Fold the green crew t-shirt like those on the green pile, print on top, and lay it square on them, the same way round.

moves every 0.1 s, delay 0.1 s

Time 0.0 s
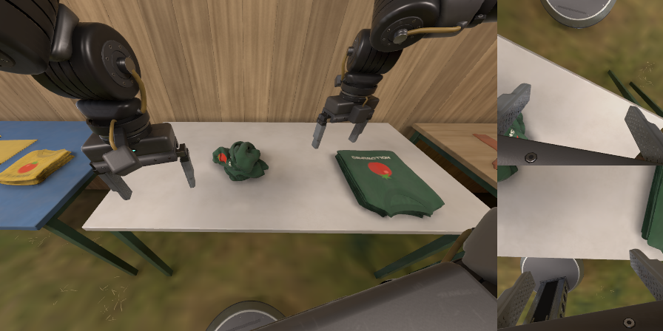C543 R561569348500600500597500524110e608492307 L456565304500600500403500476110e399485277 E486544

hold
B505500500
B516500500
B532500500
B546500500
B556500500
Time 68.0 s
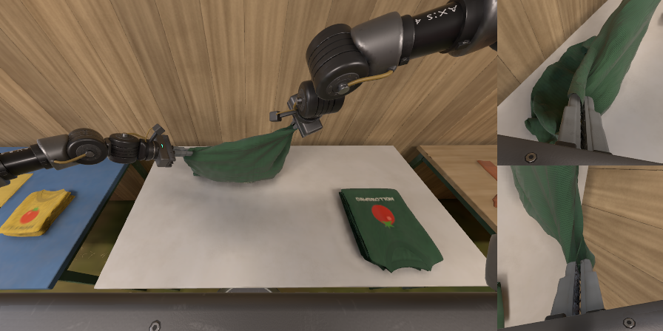C550 R540588364506580560467445576004e587502315 L443621365565560547539527412003e355560290 E500550

R501535464490514511500e502515508 L501536464499508508500
R501535464490513511500e503517508 L501535465499508508500
R500535464490513511500e504518508 L501535465499508508500
R500535464490513510500e503518508 L501534465499508507500
R501536464491514509500 L500534465499508507500
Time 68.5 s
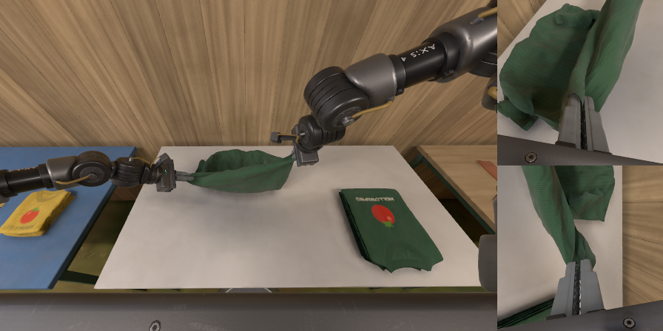C550 R540606346502589545496455589004e588511319 L443638347563569537522530407003e354564287 E500550

R501534465492514507500 L500534465499506506500
R501534466492513505500 L500534465500505505500
R501533467492513504500 L501536464500505505500
R502533468492513503500 L501535466500504504500e501515495
R502532469492513503500 L501535466500504504500
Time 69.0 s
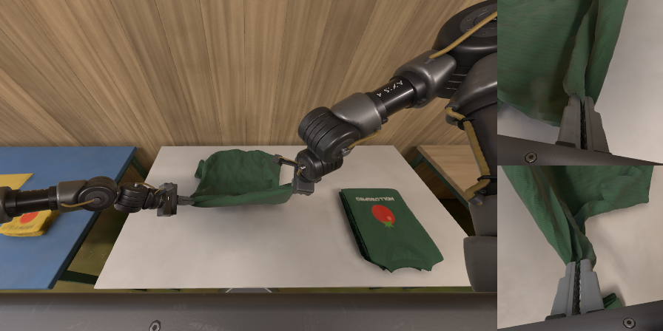C550 R540623329503595532521468592004e584522325 L443656330559574531511531405003e354572284 E500550

R502533469492512503500 L501535465500504504500
R502534467492513504500 L501535465500505505500
R501535465492514504500 L500534466500505505500
R501535465492514504500 L500531469500505505500
R500536465491514504500 L500527472500504505500
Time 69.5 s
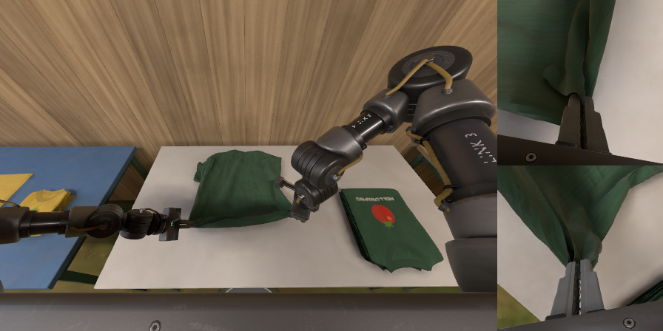C550 R541640312502598519543482588004e580538329 L443673313555579527501531405003e355581281 E500550

R500536464491514504500 L500522478500504505500
R501535464492513503500 L500516482500504504500
R501535464494512502500 L500511487500503503500
R500534465496510501500 L500508490500502501500
R499534465497508501500 L500506492
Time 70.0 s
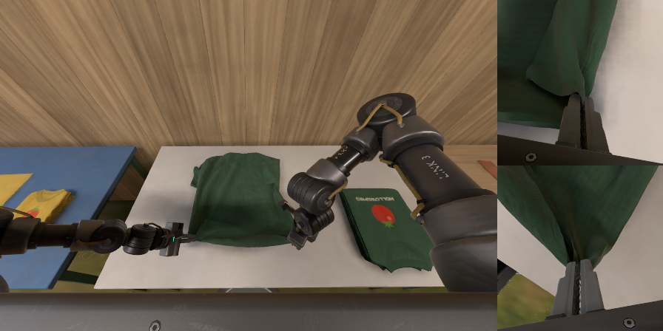C550 R540658295500600507562495578004e577560330 L443681304552582524494532405003e356586279 E500550

R500534464498508501500 L499506492500501500500
R500533464498508501500 L500505493501501501500e501502500
R500532466497508500500 L500504494
R500526473498506500500 L501502496
R500518480498505500500 L500501498500501500500
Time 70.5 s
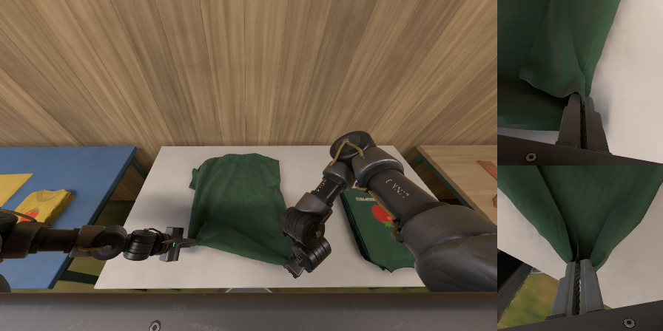C550 R540674278500600503572498570004e570582326 L443683301552582524492532406003e357587279 E500550

R500513485499504500500 L500501499
R498512485498503501500e510528486 L500501499
R499513485499503501500e537556468 L500501498
R502515485499504500500e541559462
R505516485499504500500e524541468
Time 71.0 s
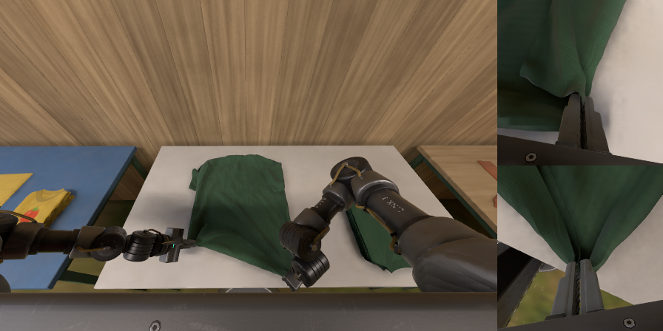C550 R540681270500600500576500565004e580602314 L443684301552582523492532406003e357587278 E500550

R501510490e507517486 L501500499501501500500
R499504495500501500500e501507495 L499501500
hold
hold
hold
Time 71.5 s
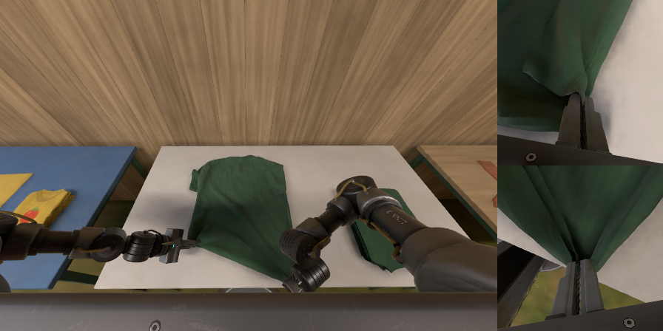C550 R540683268500600500577500564004e582606311 L443684300553582524491533406003e357588278 E500550

hold
hold
L500501501
L501501501
hold
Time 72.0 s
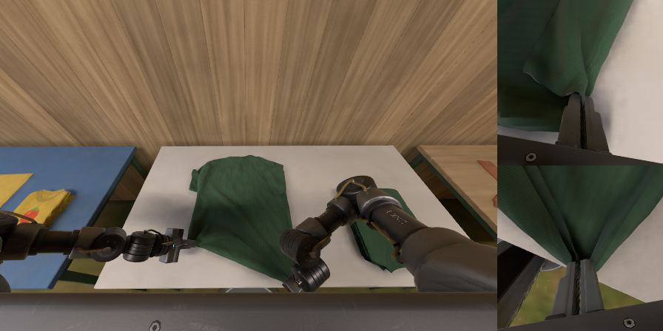C550 R540683268500600500577500564004e581606311 L444684301553582524491533406003e357588279 E500550

hold
hold
hold
L500500500500500500527
hold
L500500500
